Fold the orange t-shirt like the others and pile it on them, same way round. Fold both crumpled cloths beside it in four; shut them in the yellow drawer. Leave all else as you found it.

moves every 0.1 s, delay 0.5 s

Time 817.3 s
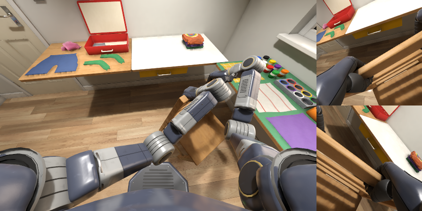C555 R581624373500600500439500580000t517548620i523556626m504547622r488552620l472564609e580608289 L545624345516599506558496419000t515447621i522438624m504442622r488441620l472431609e496603273 E500554

R498492490 L502498493 B505502500
R499492489 L503498491 B508503500
R501492487 L504499489 B510504500
R501493486 L504499488 B511505500
R501492484 L504499486 B512506500
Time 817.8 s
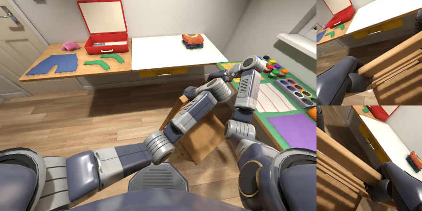C555 R581623373500600500439500580000t517548620i523556626m504547622r488552620l472564609e580608289 L545624345516599506558496419000t515447621i522438624m504442622r488441620l472431609e496603273 E500554

R502492482 L506499484t504474484r500503499l501503500 B513506500
R503493482 L506499484 B513506500
R503493482 L506499484 B513507500
R503493482 L506499484499500500500 B513507500
R502494482 L505499484 B513506500
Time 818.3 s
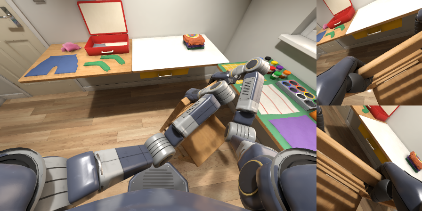C555 R583623369500600500439500580000t517548620i523556626m504547622r488552620l472564609e580610287 L547623341516599507558496419000t515447621i522438624m504442622r488441620l472431609e497603271 E500554

R502494483 L505500485 B513506500
R502494484 L505500487 B512505500
R501495486 L504500488 B510504500
R500495487 L503500490 B507504500
R499494489 L502500491 B505503500
